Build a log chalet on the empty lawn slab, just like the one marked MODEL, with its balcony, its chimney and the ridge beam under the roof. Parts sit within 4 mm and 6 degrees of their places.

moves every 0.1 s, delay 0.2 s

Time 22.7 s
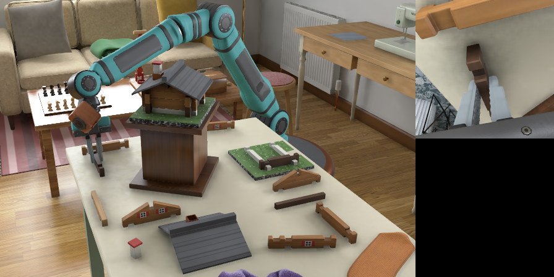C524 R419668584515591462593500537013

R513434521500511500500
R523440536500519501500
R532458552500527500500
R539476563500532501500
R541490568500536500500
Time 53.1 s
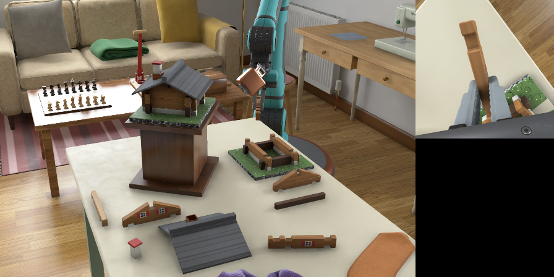C524 R549649634499600500600501505013

R521500459500451499500
R516500455500451499500
R511500452500451499500
R507500450500451499500
R503499447500451499500
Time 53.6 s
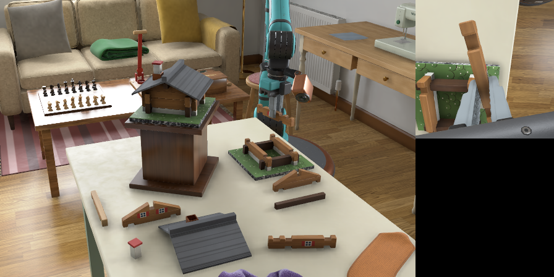C524 R559649616499600500569500572013

R501499446500452500500
R500500446500453500500
R500501449499455500500
R500503456499461500500
R500506465500468500500
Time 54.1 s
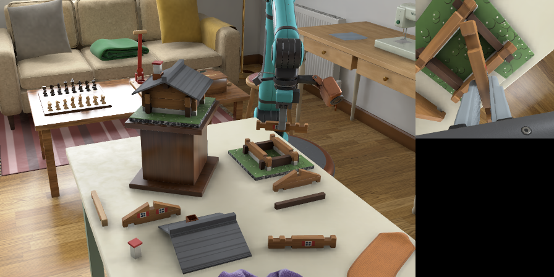C524 R560649593500600500503500600013

R500509476500478500500
R500511486500486500500
R499508494
hold
hold
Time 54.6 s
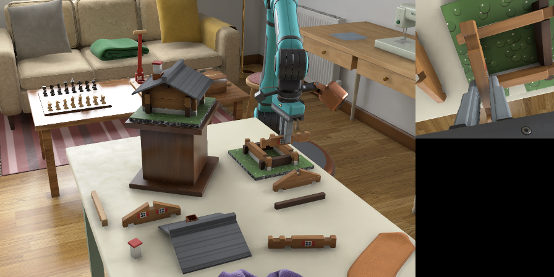C524 R560653580500600500464500593013

hold
R500498501
hold
hold
R499498501
hold
hold
R499498501
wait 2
R499505501500499500500
R499512501
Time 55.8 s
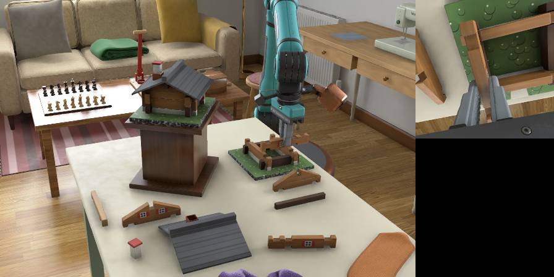C524 R560654579500600500463500593013

R499516501
R500514501
R500511502
R500508502
R499506501
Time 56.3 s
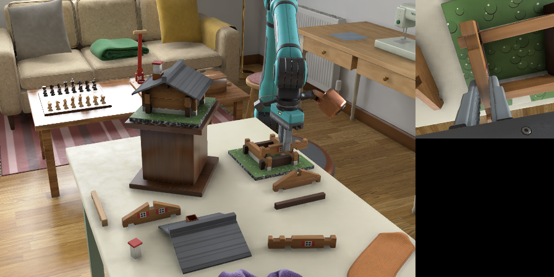C524 R559660579500600500462500593013

R499504501
hold
R500500501
hold
hold
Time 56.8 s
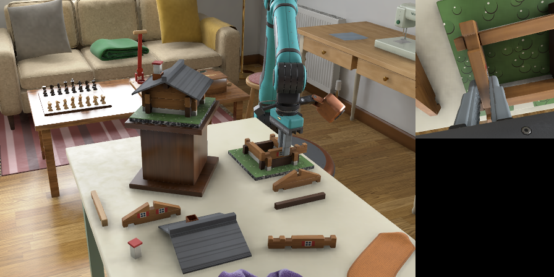C524 R559662579500600500462500593013

R500499501500500500531
hold
hold
hold
hold
hold
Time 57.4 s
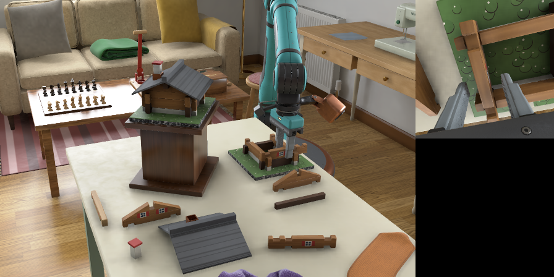C524 R559662579500600500462500593044

R499490501
R499476501
R500456503
R500438507
R501427516
R501425528
R502436540
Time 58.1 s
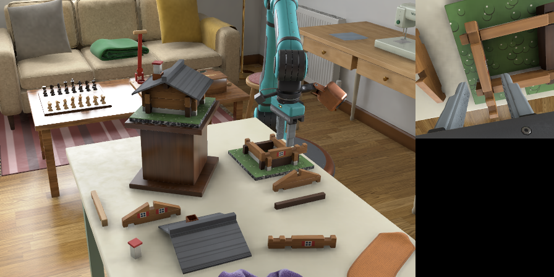C524 R560646580500600500462500593044

R503454549
R503473548
R502487539
R501494525
R500498513
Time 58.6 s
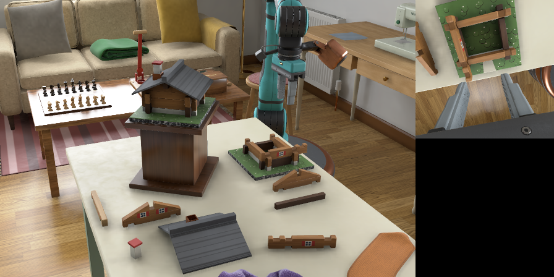C524 R561624598500600500462500593044

hold
R500499502
hold
hold
B500501499
R500499501 B501504497
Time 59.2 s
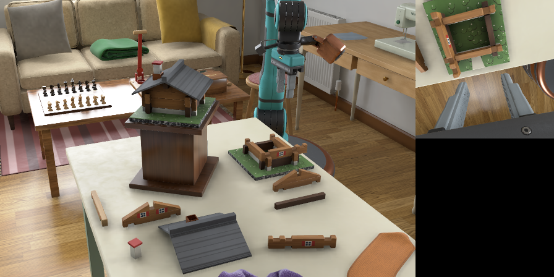C524 R561624602500600500462500593044

B502509494
B503515491
B503520488
B504524485
B505528482
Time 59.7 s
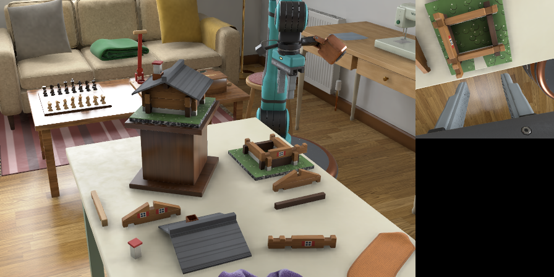C524 R562624599500600500465500594044

B506533479
B507538477
B508542474
B509545471
B510549469
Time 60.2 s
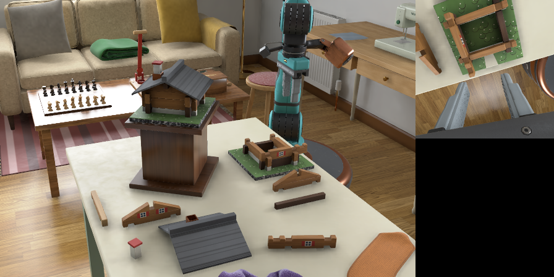C524 R564624591500600500473500596044

B511553467
B512556464
B513559462
B513562461
B513564459
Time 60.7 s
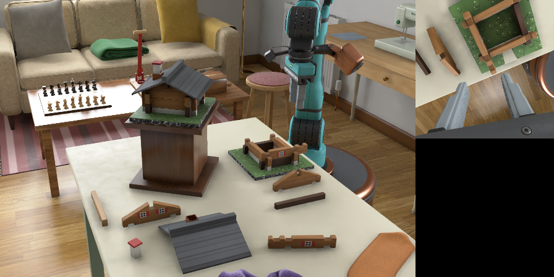C524 R566624578500600500485500599044

B514566458
B515569456
B515571455
B515571455
B516572454
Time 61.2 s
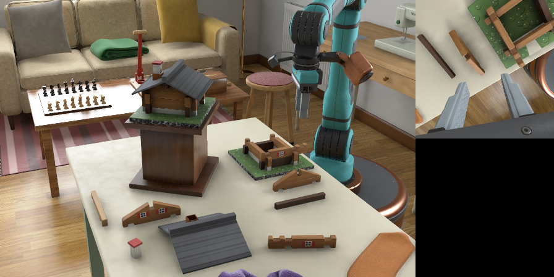C524 R566624561500600500502500600044

B516573453
B516574453
B515573454
B516573454
B516572454
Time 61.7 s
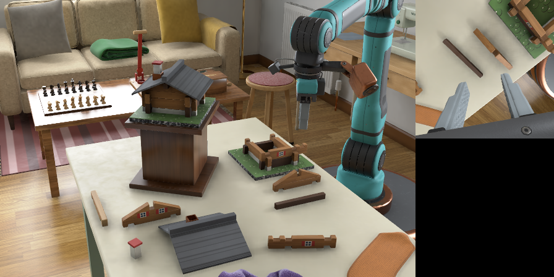C524 R563624542500600500519500598044

B516572454
B515570455
B514568456
B514566458
B513565459
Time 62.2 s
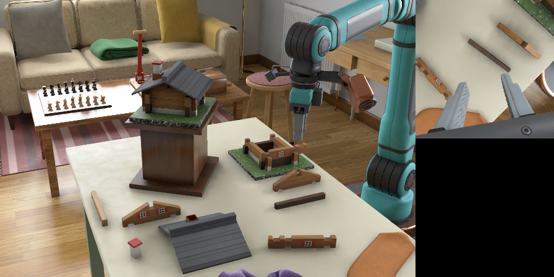C524 R557624525500600500536500593044

B513562461
B512559462
B512556464
B511553467
B510549469
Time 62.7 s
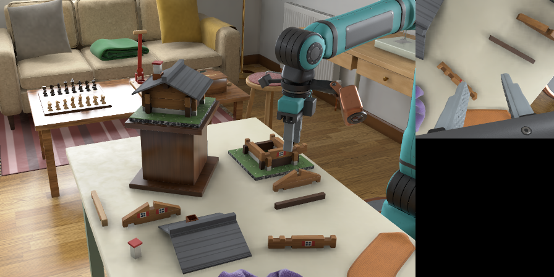C524 R549624511500600500550500587044

B509545471
B508541474
B507538477
B506533479
B505528481
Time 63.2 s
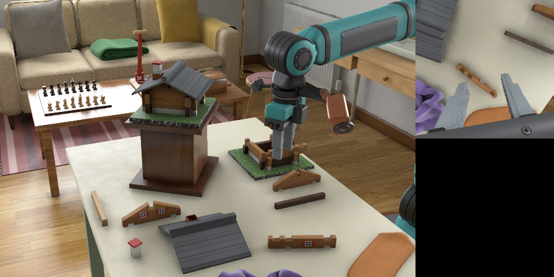C524 R543624502500600500559500581044

B505524485
B504520488
B503514491
B501509494
hold
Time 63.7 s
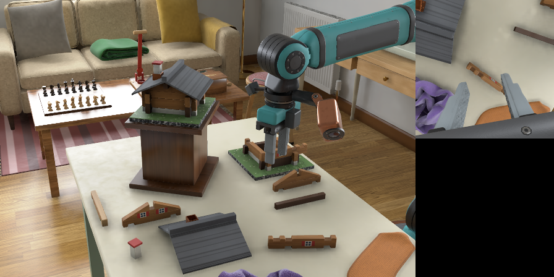C524 R539624498500600501562500578044

hold
hold
hold
hold
R504508496499494498492
R508518491497487496500
